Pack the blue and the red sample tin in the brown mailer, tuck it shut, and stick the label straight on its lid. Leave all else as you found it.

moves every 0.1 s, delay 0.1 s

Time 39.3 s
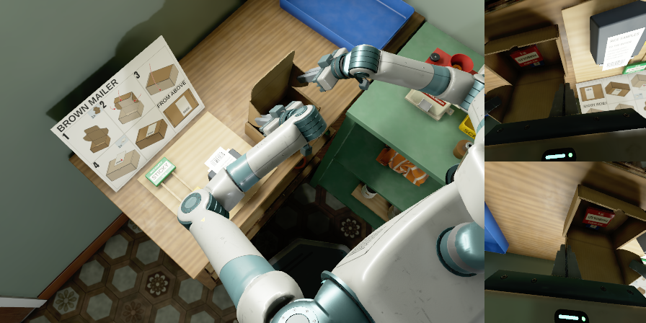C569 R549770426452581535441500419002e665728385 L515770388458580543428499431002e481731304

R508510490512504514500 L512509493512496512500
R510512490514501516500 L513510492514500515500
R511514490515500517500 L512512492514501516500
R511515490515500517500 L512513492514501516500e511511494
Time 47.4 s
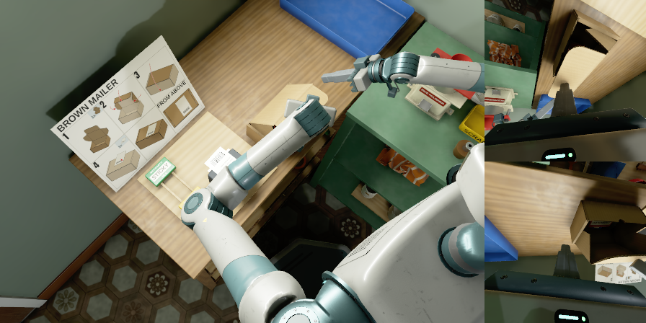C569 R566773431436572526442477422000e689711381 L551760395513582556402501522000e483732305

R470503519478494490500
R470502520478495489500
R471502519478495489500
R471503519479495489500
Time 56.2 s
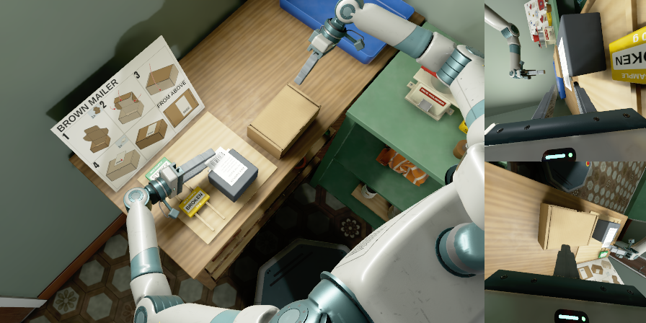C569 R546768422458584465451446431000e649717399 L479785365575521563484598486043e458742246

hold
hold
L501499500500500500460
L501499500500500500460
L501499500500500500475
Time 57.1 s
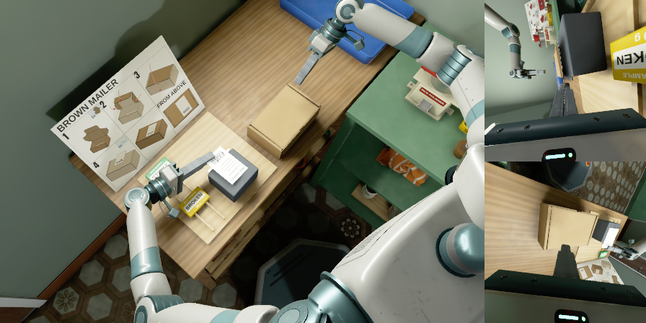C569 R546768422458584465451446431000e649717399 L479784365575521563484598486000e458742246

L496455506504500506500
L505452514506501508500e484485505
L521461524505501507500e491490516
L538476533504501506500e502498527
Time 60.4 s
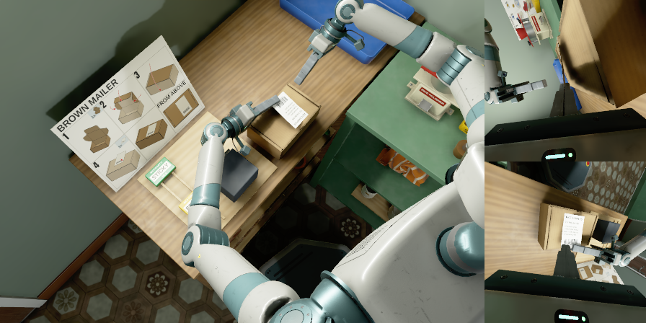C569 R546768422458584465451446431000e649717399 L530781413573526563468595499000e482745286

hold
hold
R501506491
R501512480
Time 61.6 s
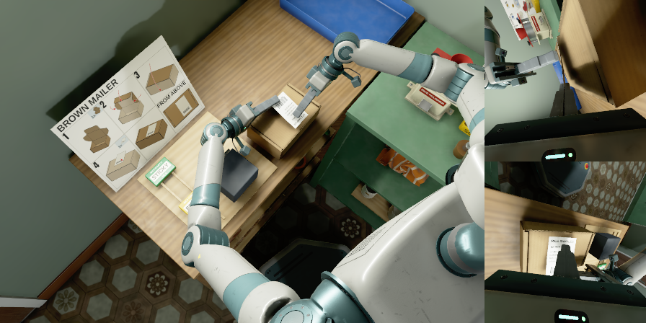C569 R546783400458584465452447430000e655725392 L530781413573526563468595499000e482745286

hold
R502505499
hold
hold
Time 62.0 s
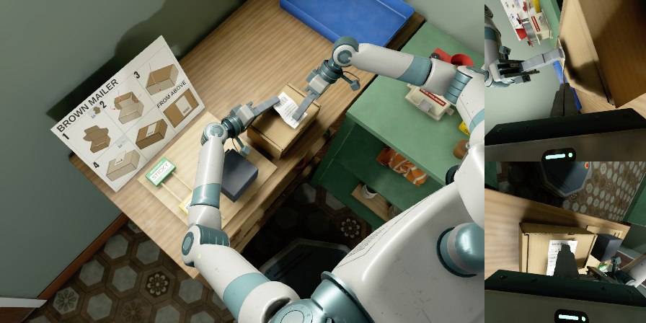C569 R546786399457583465452446431000e655726391 L530781413573526563468595499000e482745287

R502504499 L499498502500500500510
R502505499 L496497505499500501509
L491496512495499502500
L486498518492499504500
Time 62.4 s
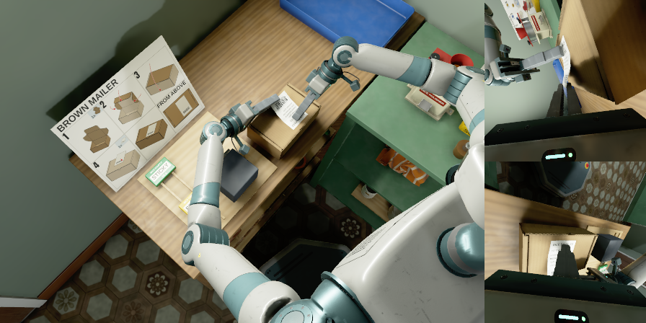C569 R546786399457583465452446431000e655727390 L529780415573527563467594498008e481744288

L483500524489498505500
L483502524488498506500
L488508518487498506500
L493515509486498506503
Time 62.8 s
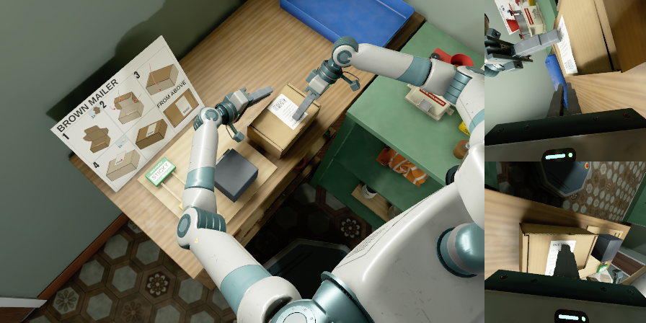C569 R546786399458583465452446431000e655727391 L524780422570537561463592487008e480738296

L498521502486498506503e501481522
L501523499487498506489e502484520
L502524497487498506500e505486518
R501503500 L504522496488498506500e508489517
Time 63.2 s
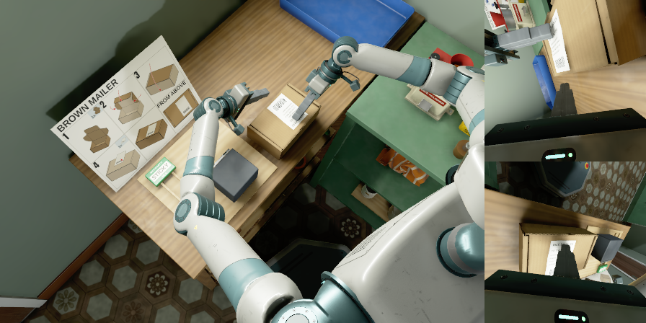C569 R546786399458583465452446431000e655727391 L522787423566551555458586472000e479731302

R496503504 L508517493e507494510
R491503508 L510510492
R486503513500500500500 L509505493498500501500
R483502514
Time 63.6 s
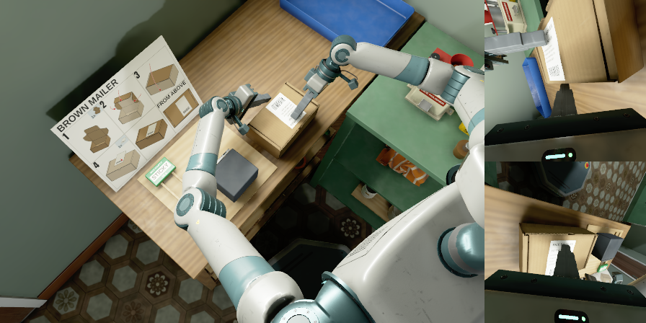C569 R544786401458583464452446431000e652727391 L524793421563558552455581464000e479730304

R481502517
R480503517
R480503518
R480503517
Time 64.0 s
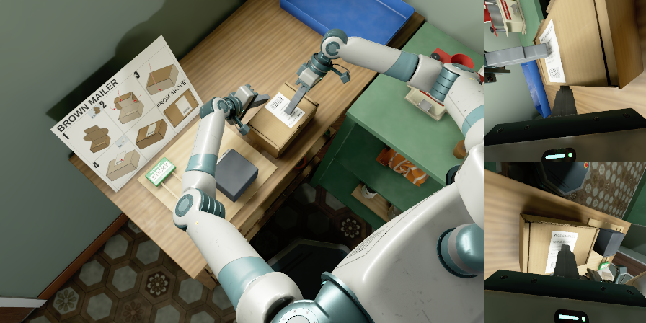C569 R538786406459583463452445431000e644727393 L524793422562558552455581463000e479729304

R479503517
R479503519 L508501495
R481503517
R482503516
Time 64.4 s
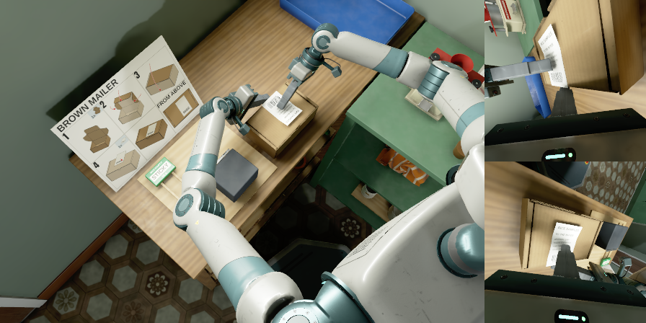C569 R533786410459583463452446431000e639727395 L524793421562558552455581463000e479729304

R487503511
R491504507
hold
hold
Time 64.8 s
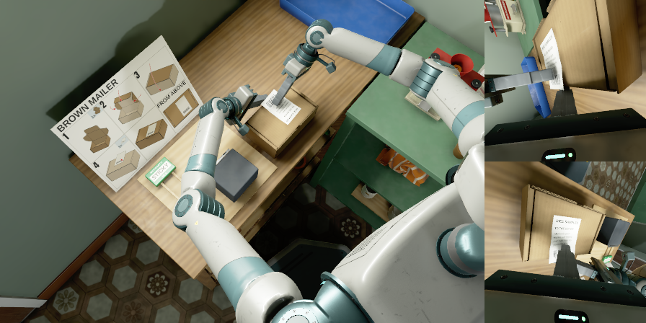C569 R530786413459583463452446431000e633726396 L523793421562559552455581463000e478729304

hold
R497499502 L501499503500501499500
R498495502 L496499508501501498510
R501491502 L495497509503501496508
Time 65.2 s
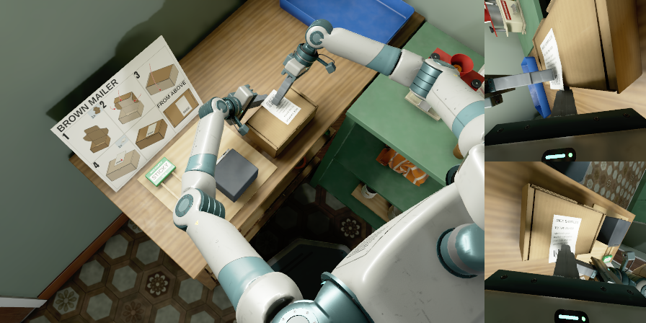C569 R529785413459583463452446431000e633726396 L523793422563558552455581463000e479729304

R506489500 L498493507505500493500
R514490502501501501500 L500493501506499491500
R519495502 L502493499507499490508
R522500502501502501500 L502493499507499490500
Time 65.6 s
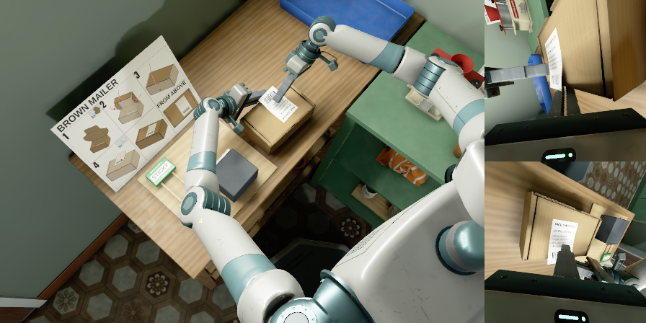C569 R531782414458583465452446431000e636725396 L521792424567550554462587468007e482730306

R523501503 L502493500507499491504
R524502504501502501500 L502493499507499491500
R523502504 L502494499507499491505
R523502504500502500500 L502493498507499490500
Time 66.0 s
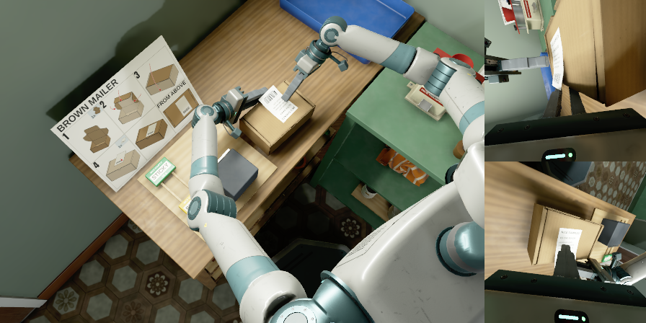C569 R538783415456583466451447431000e643725395 L522790425572537559472593475023e486734305

R521501503 L502492498507499490503
R518502502500502500500 L502493497506500491500
R514501501 L503492497505500492500
R509501501 L504493496504500494500
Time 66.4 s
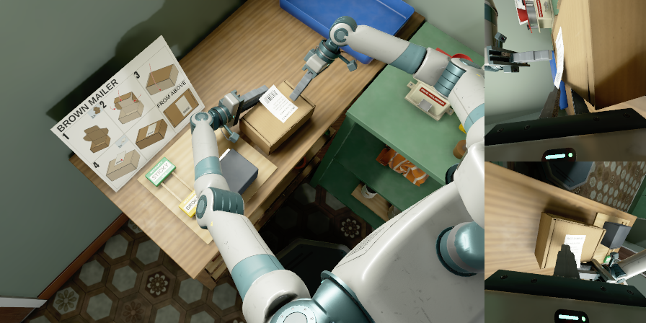C569 R544783416456584467450447432000e649724394 L521788425575524561483597482026e491734308

L504495495502500497500
hold
hold
hold
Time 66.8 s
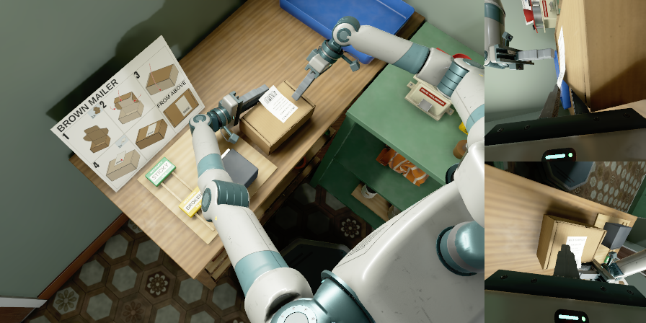C569 R546783417456584468449447432000e651724394 L522787425576519562487598485026e494732312

L503496495
hold
hold
hold
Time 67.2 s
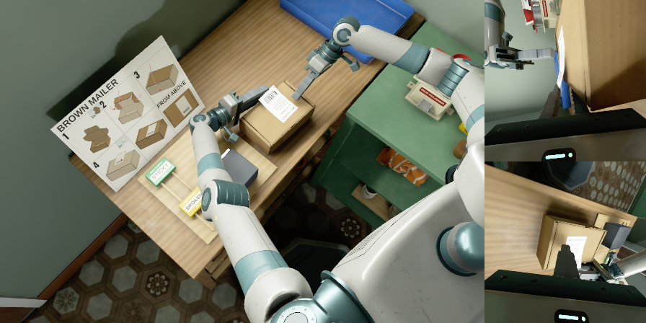C569 R546783417456584468449447432000e651724394 L522787425576519562487598485026e494731312

hold
L503496495e498498502
R501499500 L502496496e496504498
L502497496500499501500e492511494
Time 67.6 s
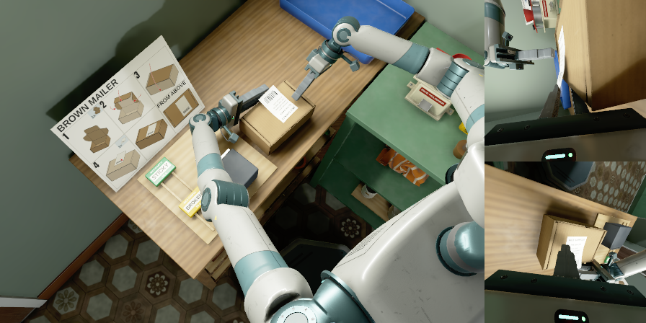C569 R546783417456584468449447432000e651724394 L522787425576520562487598485026e494732312

Re492507506 Le491515493
Re493510506 L501498497e489517493
Re493513507 Le489520494
Re493516507 Le488521495
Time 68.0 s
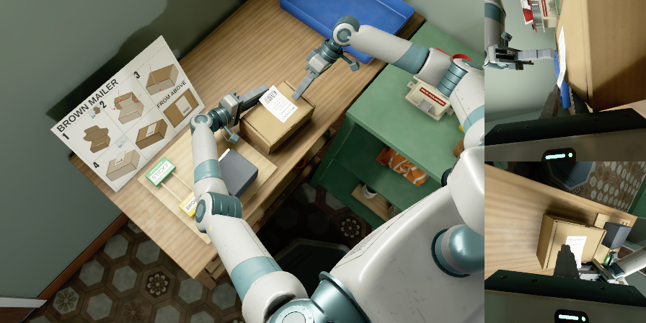C569 R545783417455584468449447432000e652726395 L521787425575520562486598485026e490739306

Re493517507 L502498499e489522496
Re492518507 Le489522498
Re492518507 Le490521499
Re491518507 L501499499e490520500
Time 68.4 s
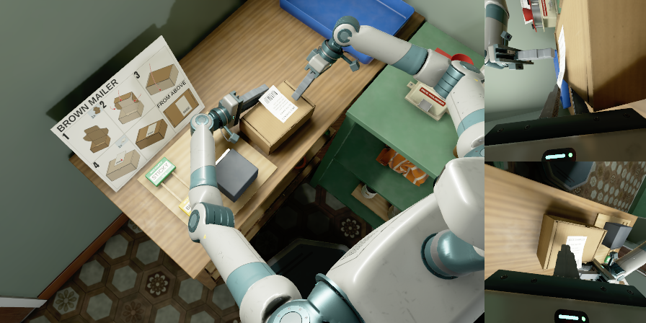C569 R546783417455584468449447432000e653731397 L521787425575520563486598485026e485748302

Re492517507 L501499499500500500500e490518500
Re491516506 L501500499e492516502
R502500500e491514506 Le494513503
R502501499e491512505 Le497510504
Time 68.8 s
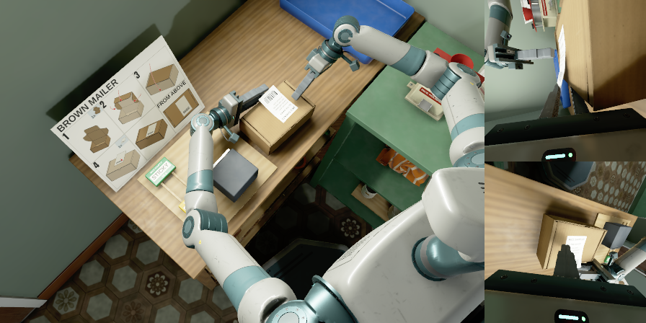C569 R546783417456584468449447432000e653736399 L521787426575520563487598484026e480756299

Re490510504
hold
hold
hold
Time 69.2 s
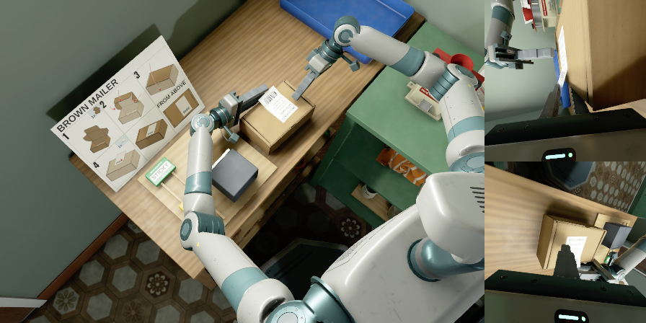C569 R546783417456584468449447432000e653739400 L521787425575520563487598484026e478759299

hold
R502502501500502500500
R502504502499504500500
R502505503499505500500
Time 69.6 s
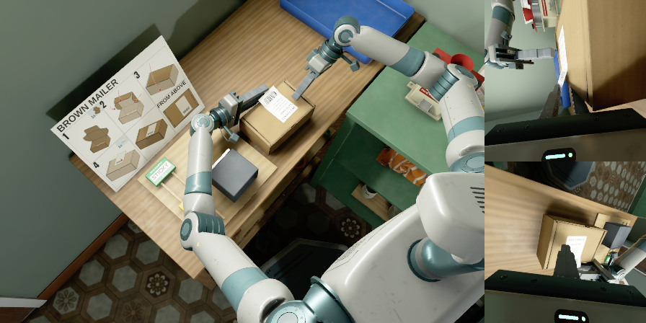C569 R546783417455584468449447433000e653739400 L521787425575520563487598485026e478759299

R501506503499505500500
R501507502
R501508501 L501500500
L499500503
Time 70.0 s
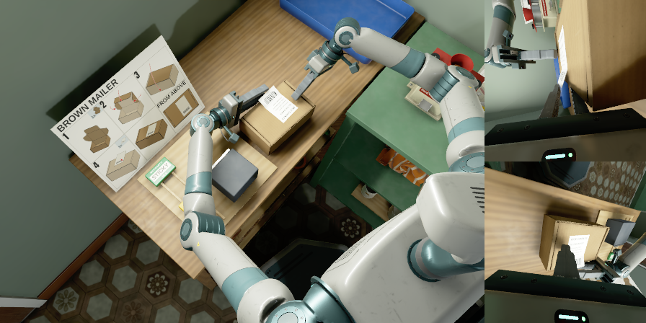C569 R546785418454583469445446436000e654740399 L521787425575520563487598485026e478759299

R502504499 L498499507500501500500
L502499510501502499500
L508499511502504498500
L512499510503504498500
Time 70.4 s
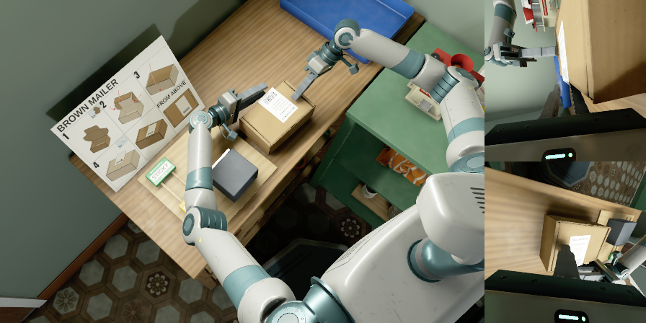C569 R546786418454583470445446436000e654740399 L521787429577518561488598486026e481757304

L513498508503504498500
L510498504
hold
hold
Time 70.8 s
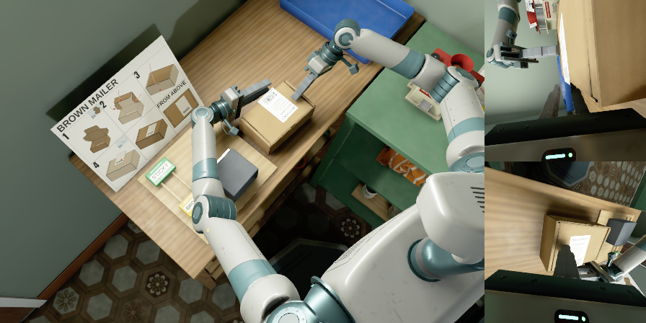C569 R546786418454583469445446436000e654740399 L524787431580515559489599489026e486755309

hold
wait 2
L501500499
hold
hold
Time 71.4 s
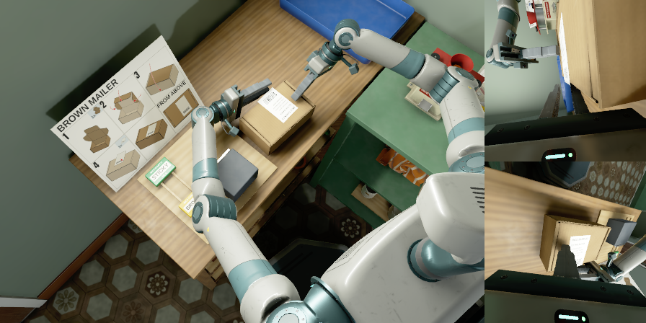C569 R546786418454583470445446436000e654740399 L524787431579515559489599489026e486755309

hold
R502503499 L504499496
R502504499 L506500493500501500500
L507501492
L506500493
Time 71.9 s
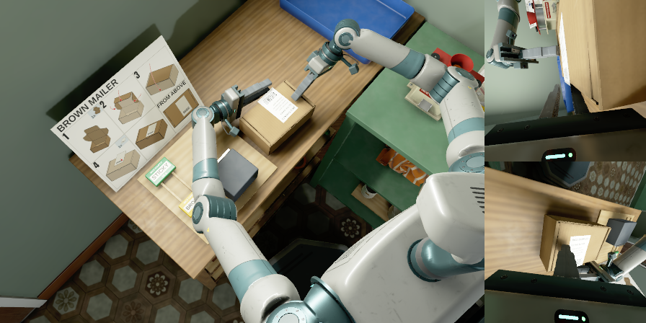C569 R546786418454583469445446436000e654740399 L525787431580515559489599489026e486755309

L505500495
hold
hold
L502500498500500500474
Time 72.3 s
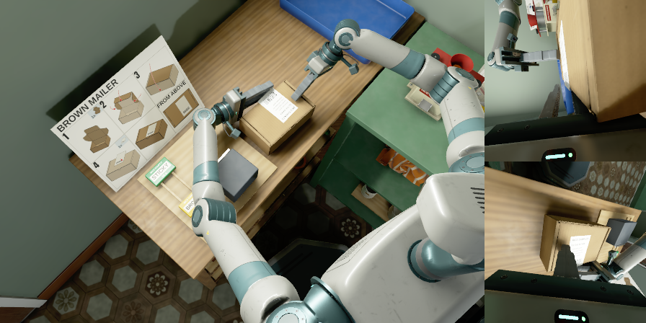C569 R546786418454583469445446436000e654740399 L526787429580515558489599489026e486756307

hold
hold
L502500499499500501500
hold
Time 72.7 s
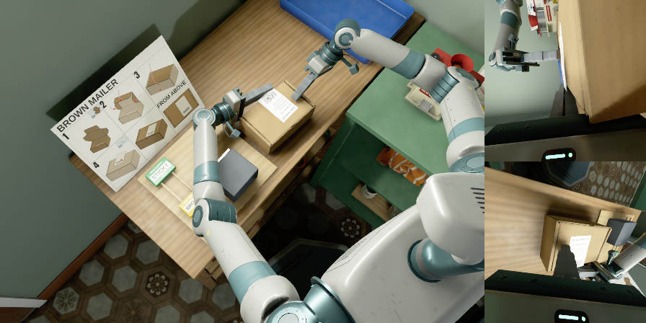C569 R546786418454583469445446436000e654740399 L526787429580514558490599490001e486756307

hold
hold
L501500499500500502500
L501500499501500503500
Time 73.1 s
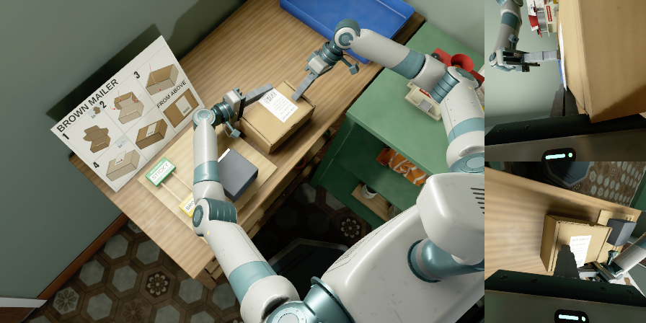C569 R546786418454583469445446436000e654740399 L526787429580514558490599490001e486756307

L501499499502500504500
L502498499502500505500
L502498499502500505500
L502498499502500505500
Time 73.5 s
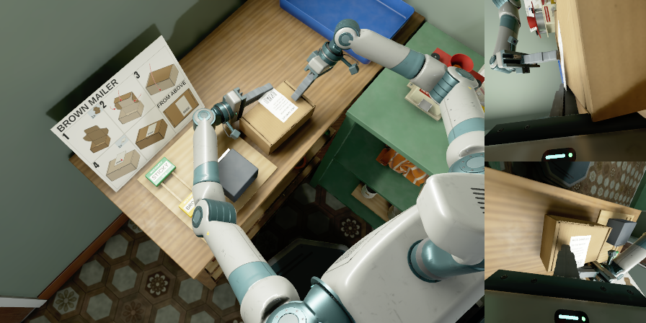C569 R546786418454583469445446436000e654740399 L526786429580514558487599493001e486757307

L502498499502500505500
L502498499503500505500
L502498499503500505500
L502498499503500505500
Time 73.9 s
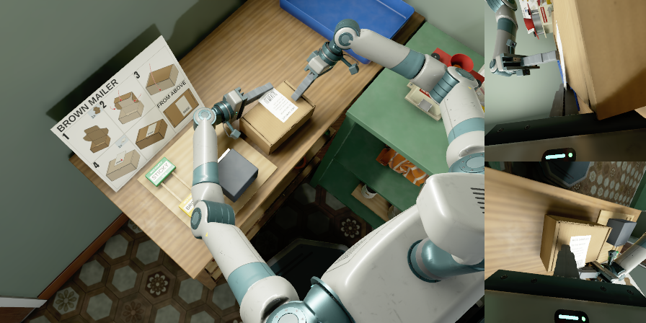C569 R546786418454583469445446436000e654740399 L526786429580515558483598498001e485757306

L502498499502500505500
L502498499502500505500
L502498499502500505500
L502498499503500505500
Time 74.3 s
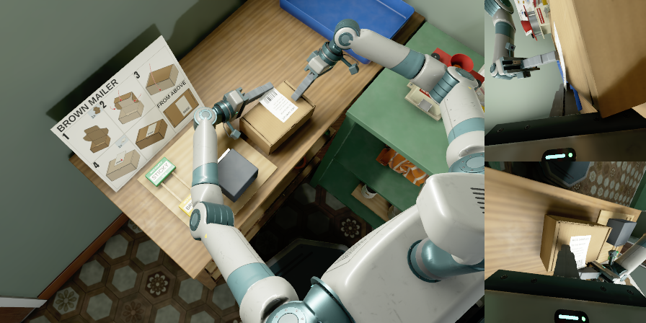C569 R546786418454583469445446436000e654740399 L526785429579517559479598501001e484757305

L502497499503500505500
L502496499503500505500
L502495499503500504500
L502495499503500504500
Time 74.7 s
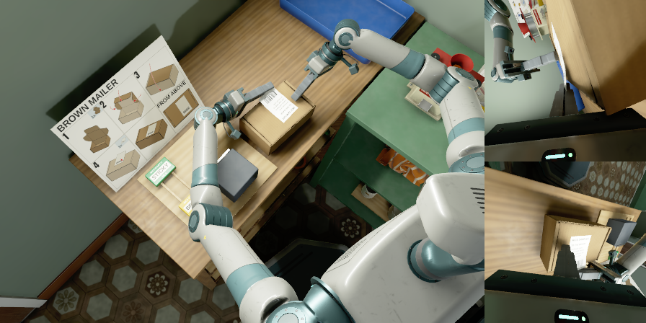C569 R546786418454583469445446436000e654740399 L526784429579517559474596506001e483758304

L502496499502500504500
L502496499502500505500
L502496499
L502498499501500503500
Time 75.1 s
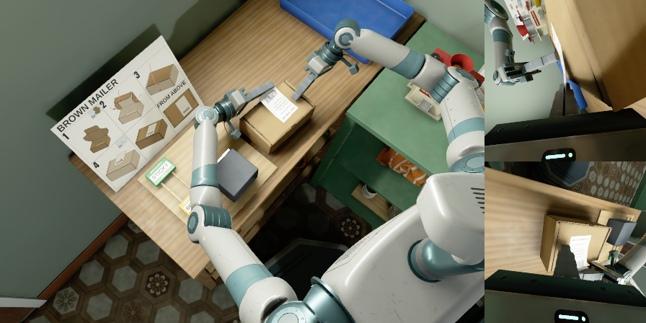C569 R546786418454583469445446436000e654740399 L527782428578518560471595510001e483758303

hold
hold
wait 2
L502498499500500503500
L503496498501500504500
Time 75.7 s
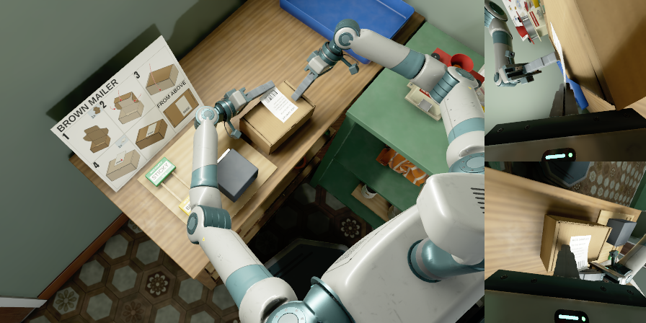C569 R546786418454583469445446436000e654740399 L527782428578518560470595511001e482758303

L503495497502500505500e493494501
L503495497502500505500
L504495497503500506500
L504495497503501506500
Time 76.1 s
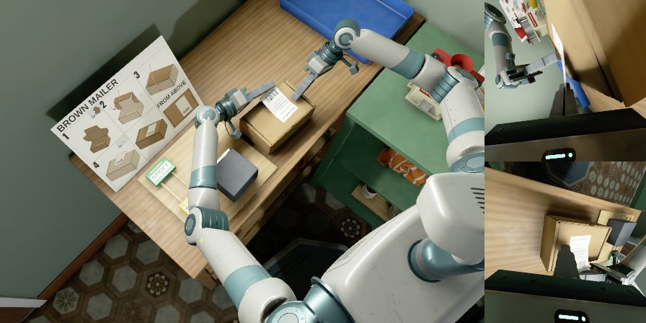C569 R546786418454583469445446436000e654740399 L527780428577519561466593515001e480758301

L504495496503501506500
L504495496502501506500
L504495496502500506500
L504495496502500506500
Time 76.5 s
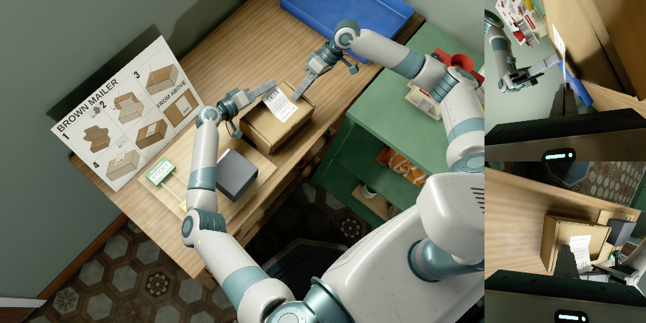C569 R546786418454583469445446436000e654740399 L528778427577520561461590519001e479758300

L504494497502500505500
L504494497502501505500
L503494498502501504500
L503493498502500503500
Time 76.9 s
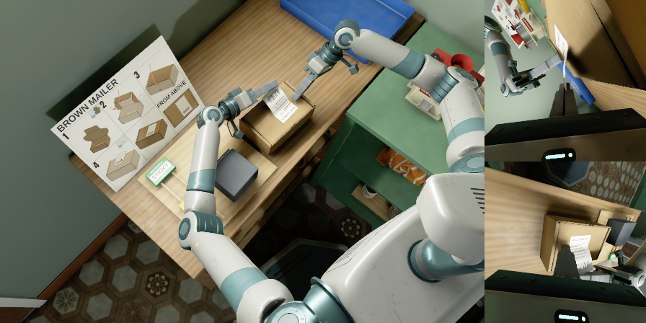C569 R546786418454583469445446436000e654740399 L529776426576522562457588522001e477758299

L502492498501500503500
L503493498501500503500
L503492498502500503500
L504493498
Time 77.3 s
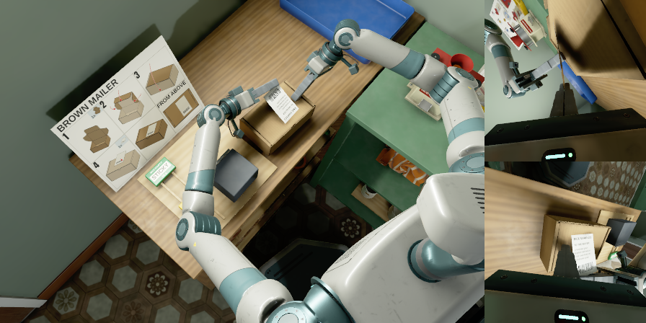C569 R546786418454583469445446436000e654740399 L529774425575523562454585524000e475757298

L503493498502500502500
L503494498
L502495499501500501500
hold
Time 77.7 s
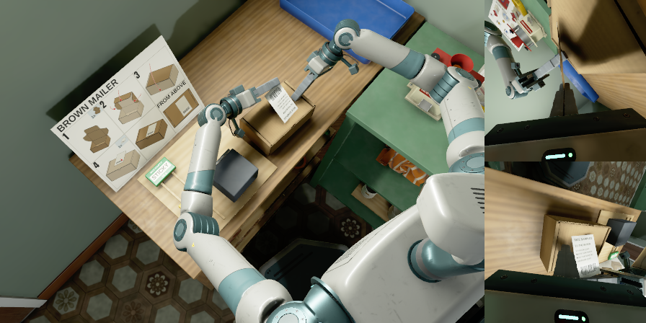C569 R546786418454583469445446436000e654740399 L530772425575524562452584526000e474757298

hold
hold
R502496499 L503495499500502500500
R503489499 L505491497500503499500
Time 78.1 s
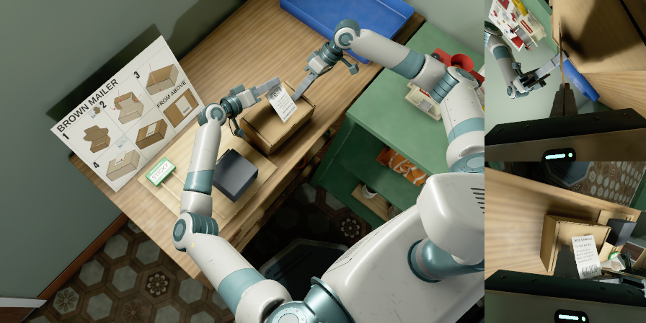C569 R546786418454583469445446436000e654740399 L530771425575523562452584526000e474757298

R506482495 L507491496500505498500
R510478491 L509495493500507496500
R514479486 L509502493500507495500
R516482484 L509507494500507495500
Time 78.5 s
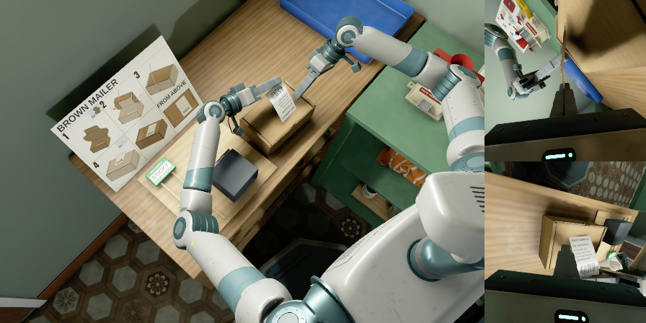C569 R547782416454583469445446436000e656738399 L531769424578522559455585528000e474756299

R515485484 L506513497499504496500
R513487486 L503516500497502497500
R509491491 L500515501496500497500
L498512502496500497500
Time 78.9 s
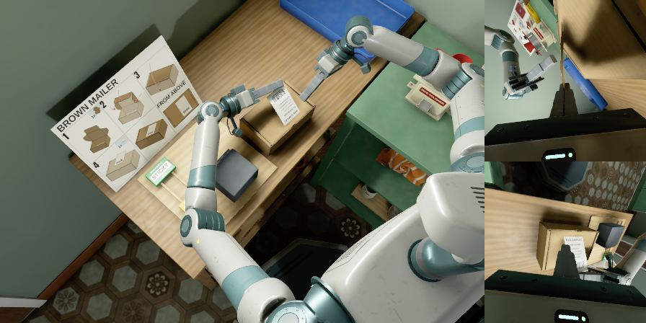C569 R552776411454583470445446436000e662735398 L533773423583518554462588530000e479758301

R503499499499500500500 L498509502496500496500
L499508502495500496500
L500507502495499496500
L500507501495499497500
